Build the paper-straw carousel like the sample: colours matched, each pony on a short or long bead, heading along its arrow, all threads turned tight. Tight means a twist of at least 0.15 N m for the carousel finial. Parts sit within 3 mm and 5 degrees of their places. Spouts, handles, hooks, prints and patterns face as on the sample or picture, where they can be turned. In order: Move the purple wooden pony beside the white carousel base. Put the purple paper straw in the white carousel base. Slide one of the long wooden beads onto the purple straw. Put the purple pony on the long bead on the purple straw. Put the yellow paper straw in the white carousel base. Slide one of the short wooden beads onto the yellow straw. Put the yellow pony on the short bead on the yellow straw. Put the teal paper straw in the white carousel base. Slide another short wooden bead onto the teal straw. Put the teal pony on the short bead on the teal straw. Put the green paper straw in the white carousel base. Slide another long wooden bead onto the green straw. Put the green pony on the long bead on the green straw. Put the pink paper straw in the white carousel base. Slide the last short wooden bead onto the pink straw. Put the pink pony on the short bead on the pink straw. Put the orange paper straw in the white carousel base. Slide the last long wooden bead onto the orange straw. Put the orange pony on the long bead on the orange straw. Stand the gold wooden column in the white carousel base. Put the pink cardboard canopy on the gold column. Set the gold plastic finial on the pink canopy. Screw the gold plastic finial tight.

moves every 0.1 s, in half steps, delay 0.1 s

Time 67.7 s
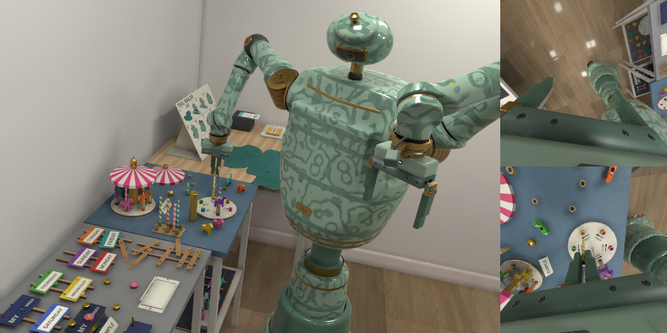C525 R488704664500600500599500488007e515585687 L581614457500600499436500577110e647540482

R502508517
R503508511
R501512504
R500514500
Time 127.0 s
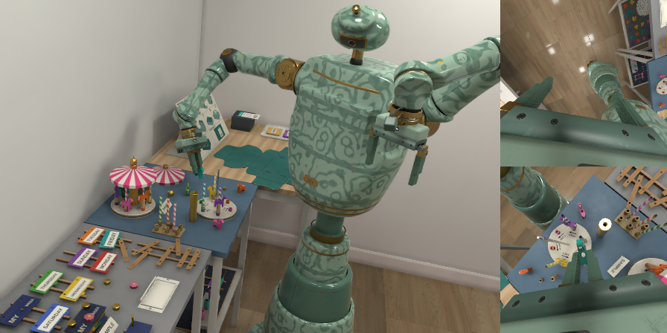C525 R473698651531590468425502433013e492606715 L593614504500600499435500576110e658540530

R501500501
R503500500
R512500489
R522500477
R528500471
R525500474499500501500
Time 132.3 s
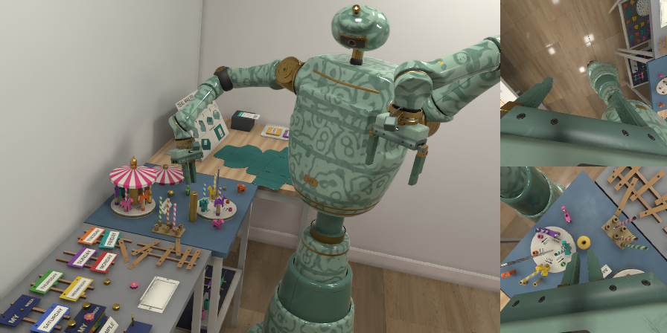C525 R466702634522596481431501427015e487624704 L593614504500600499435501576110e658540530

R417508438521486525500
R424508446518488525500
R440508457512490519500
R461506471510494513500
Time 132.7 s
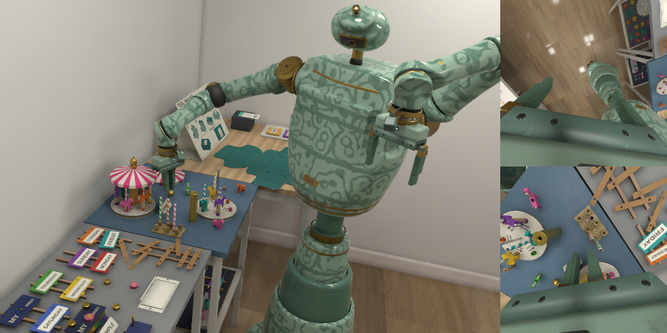C525 R449703621506600496438501421015e481634685 L593614504500600499435501576110e658540530

R482506487504496507500
R494506497
hold
hold
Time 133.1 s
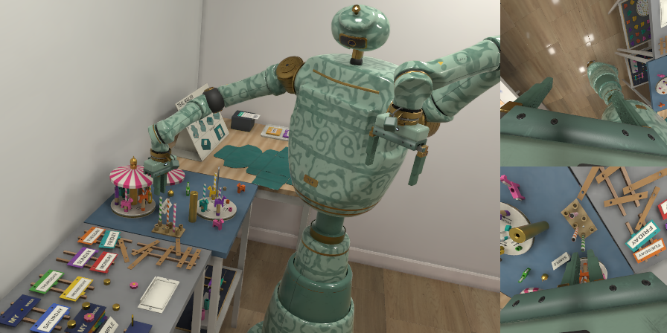C525 R444705617501600500441501419015e480636678 L593614504500600499435500576110e658540530

hold
R503514497
R507528496
R507536496
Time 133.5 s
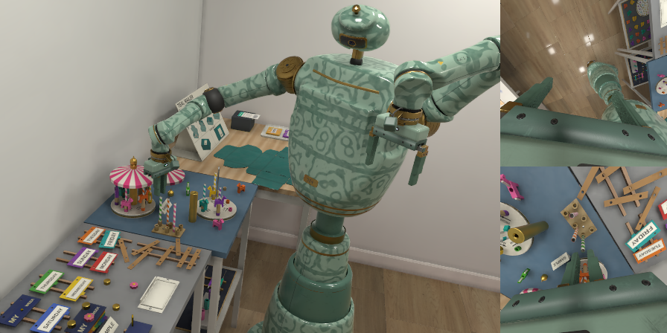C525 R444706617501600500441500419015e480636678 L593614504500600499435500576110e658540530

R504532499
R503524500
R500514500
R500506500
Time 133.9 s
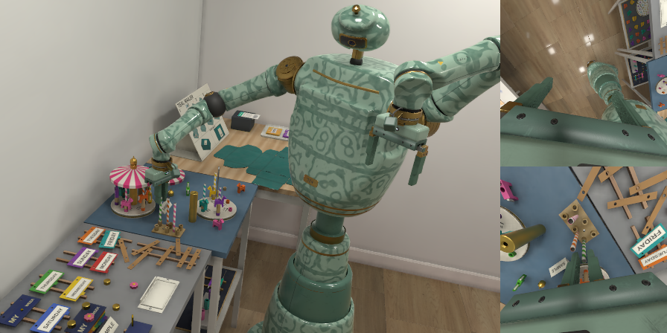C525 R445713617501600500441501419015e481639676 L593614504500600499435500576110e658540530

hold
hold
R500498500500500500493
hold
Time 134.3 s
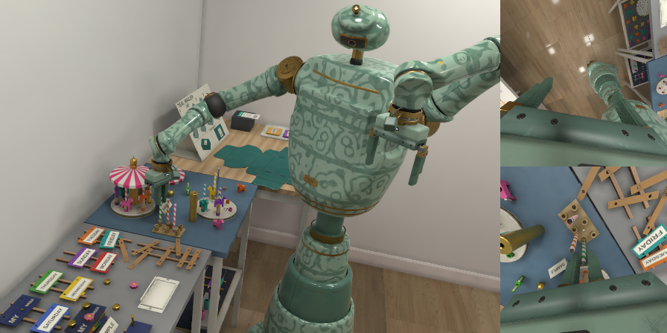C525 R445714617501600500441500419015e482640676 L593614504500600499435500576110e658540530

hold
hold
R500486500
R499472501
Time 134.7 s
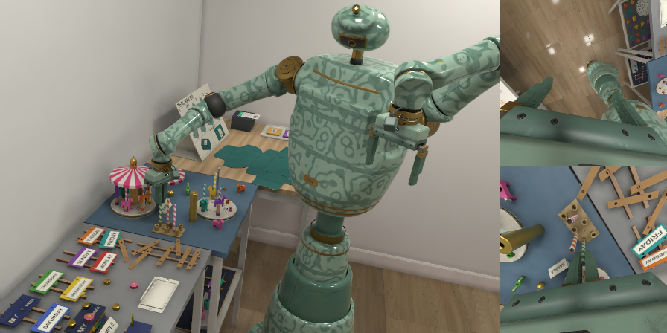C525 R445713617501600500441501419007e482640676 L593614504500600499435500576110e658540530

R499460501
R501458504
R508468509500502500500
R514480520501504501500
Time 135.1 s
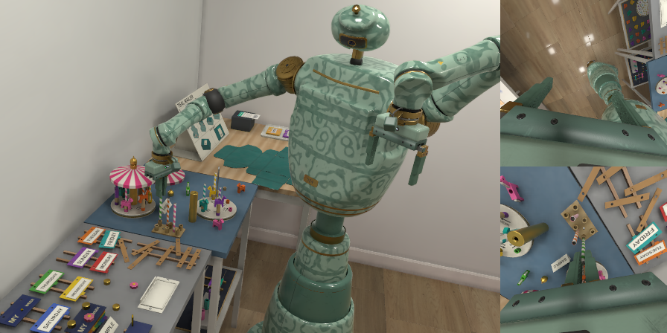C525 R445705617500600500441500419007e480636678 L593614504500600499435500576110e658540530

R529492539500506500500
R541498558500510500500
R548500571501512499500
R553500576501512499500
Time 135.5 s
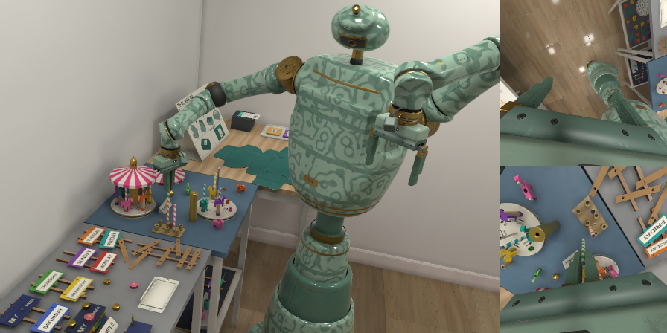C525 R451704626500600500436500423007e482633687 L593614504500600499435500576110e658540530

R556500579499514499500
R556500579499514499500
R554500581501514499500
R554500581501514499500
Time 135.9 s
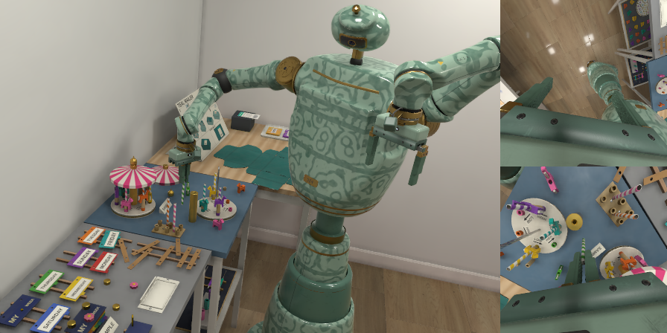C525 R463704643500600500429500429007e487624704 L593614504500600499435500576110e658540530

R553500576500512500500
R548500568499510499500
R537500550500508497500
R525500535501506499500
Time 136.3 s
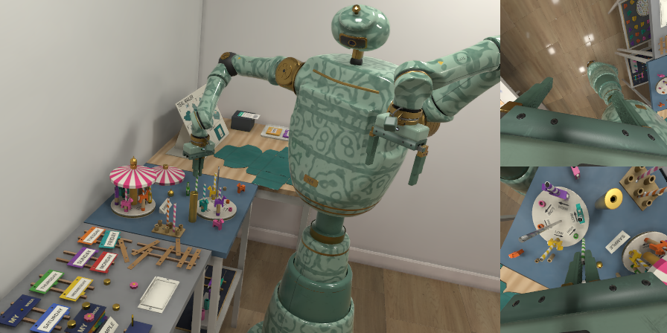C525 R473704658500600500423500436007e492610714 L593614504500600499435500576110e658540530

R511500517
hold
hold
hold
R507504490
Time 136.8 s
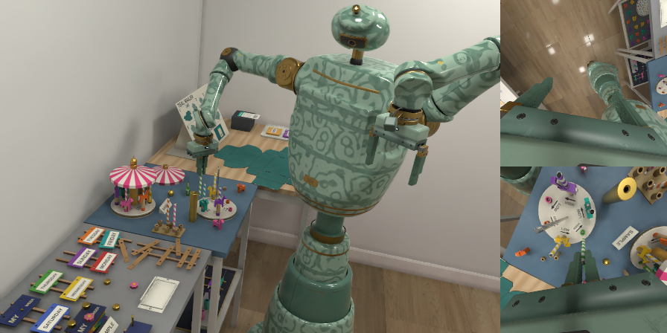C525 R475704661501600501422501437007e493605716 L593614504500600499435500576110e658540530

R512506483
R512508486
R507508490
R504512496
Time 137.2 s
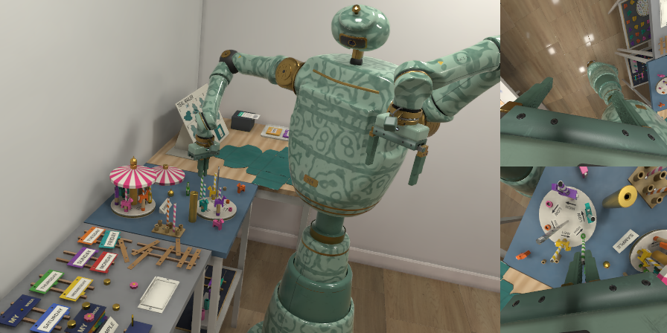C525 R477705659500600501422501437007e492608715 L593614504500600499435500576110e658540530

R501514499
R501514501
R501512501
R500508500
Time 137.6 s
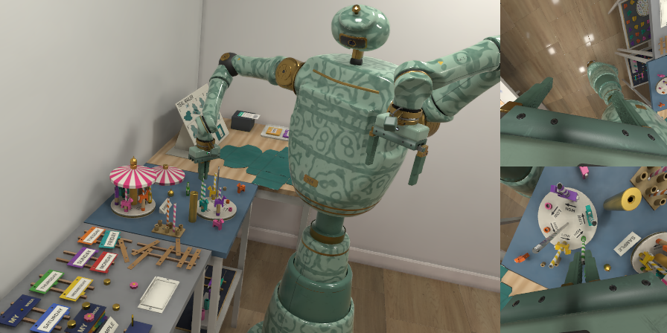C525 R477708658501600501422501437007e492610715 L593614504500600499435500576110e658540530

hold
hold
hold
R501504501
R501510501
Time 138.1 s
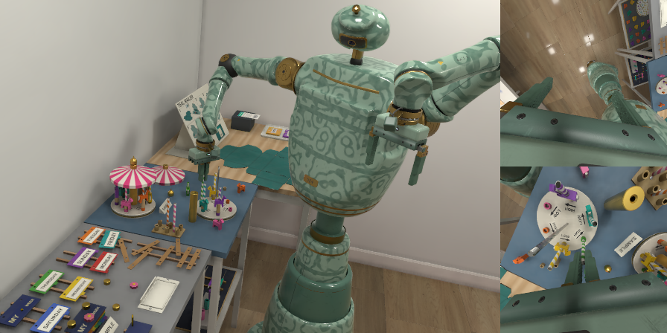C525 R477709658501600501422501437007e492611714 L593614504500600499435500576110e658540530

R500510500
R500506500500500500507
hold
R500500500
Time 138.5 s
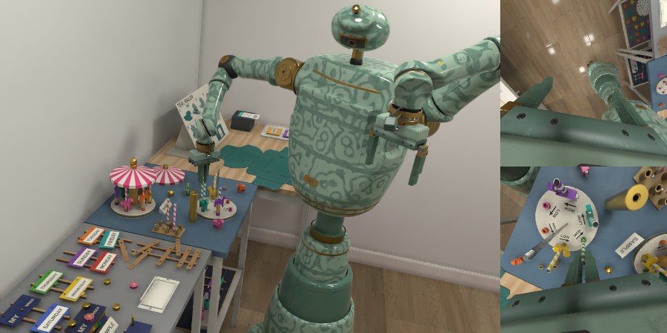C525 R477711658501600501422501437011e492612714 L593614504500600499435500576110e658540530

hold
hold
hold
hold
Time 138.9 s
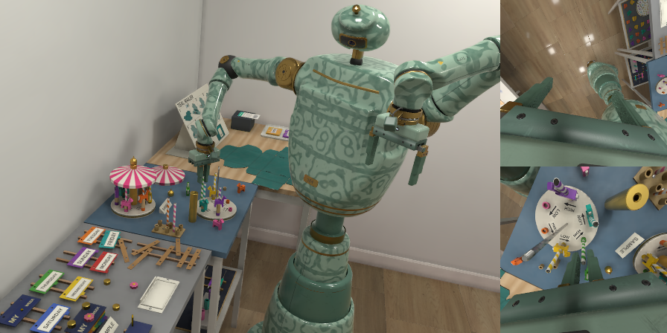C525 R477711659501600501422501437014e492612714 L593614504500600499435500576110e658540530

R500488500
R501476501
R501464501
R499460501500502500511
